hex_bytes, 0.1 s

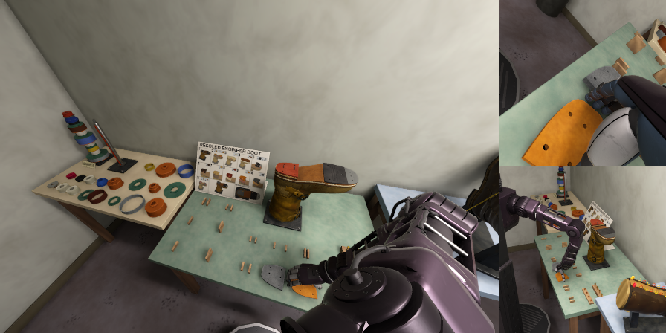R 196 728 179, 0 100 0, -99 0 11, 81, tips 13 -16 100, 18 94 102, 3 94 103, -11 94 100, -24 91 84. Base. Camera 752, 0 65 76, 100 0 0

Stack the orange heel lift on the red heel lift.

8008008008008008000F780481B8038007E07FF8007E18008007E8800800800800800800800
